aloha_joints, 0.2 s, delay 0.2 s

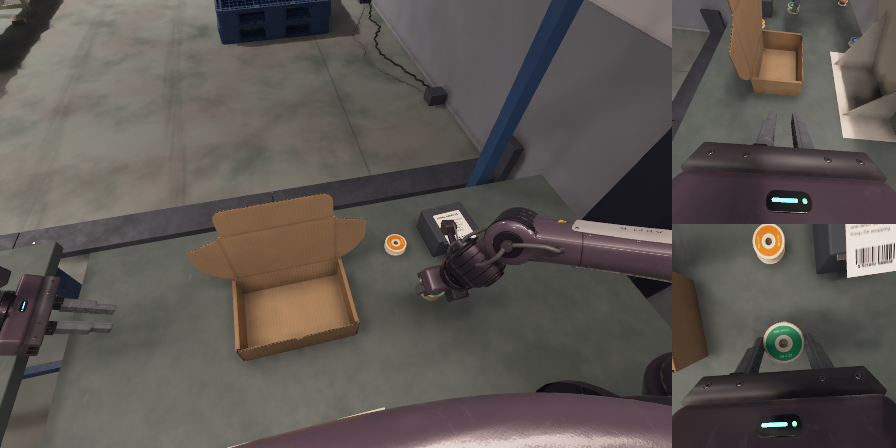R joints 51 74 -87 115 -45 -31 116, 397 -302 97, 27 0 -96, 1 -100 0, 57. L joints 61 80 -82 89 -60 44 12, 417 322 219, 0 -77 -64, -100 0 0, 21. Torso joints 842. Base. Head -13 53. Camera 127 -16 764, 58 -14 -80, -22 -97 0
[1.067, 1.390, -1.430, 1.560, -1.046, 0.776, 0.215, 0.19, 0.882, 1.293, -1.513, 2.000, -0.794, -0.544, 2.028, 0.52, 0.842, 0.000, 0.000, 0.000, -0.226, 0.926]

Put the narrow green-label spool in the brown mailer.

[1.066, 1.392, -1.430, 1.562, -1.045, 0.776, 0.215, 0.19, 0.937, 1.013, -1.441, 1.984, -1.075, -0.665, 2.320, 0.45, 0.842, 0.000, 0.000, 0.000, -0.226, 0.926]
